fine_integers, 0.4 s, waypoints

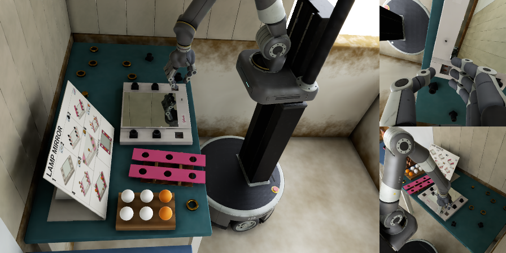R 407 -103 933, 1 0 -100, 100 9 1, 33, tips 0 -29 176, 30 28 178, 0 27 178, -30 27 178. Base. Camera 731 1059 1923, -23 -64 -73, -97 22 11
40676,-10287,93260,21183,23164,81,3344,0,-2934,17588,3035,2755,17824,0,2740,17819,-3034,2742,17793,0,0,0

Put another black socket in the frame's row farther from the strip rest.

38111,-21777,91823,21062,23268,23,3320,0,-2912,17553,3034,2751,17847,0,2680,17754,-3034,2756,17853,5,0,-4
